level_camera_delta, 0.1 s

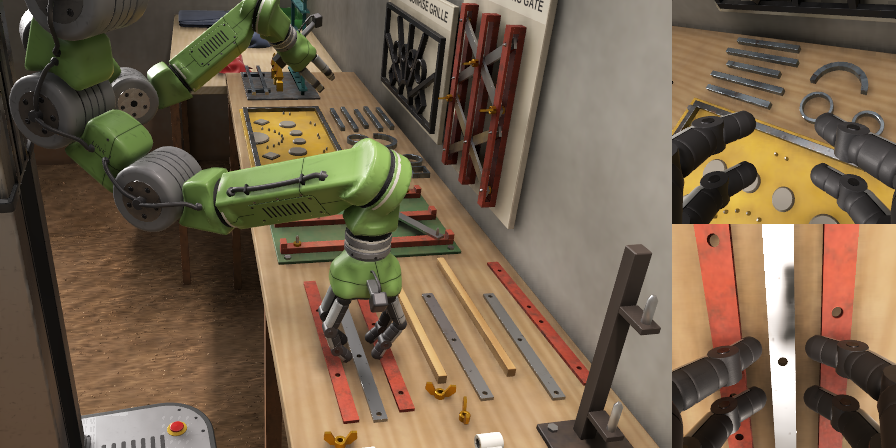R 59 570 733, 0 100 0, -98 0 -18, 26, tips 18 -21 147, 18 21 147, -18 21 147, -18 -20 147. L -22 406 1512, 47 64 60, 56 31 -77, 36, tips 18 26 147, 18 -26 147, -18 -26 147, -18 26 146. Base. Camera 1447, 2 46 89, 100 -5 0

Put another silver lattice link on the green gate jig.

R500511500500500500491t500505500i500495500m500494500r500506500 L500500500500500500501i500500500m500500500r500499500 B500500500
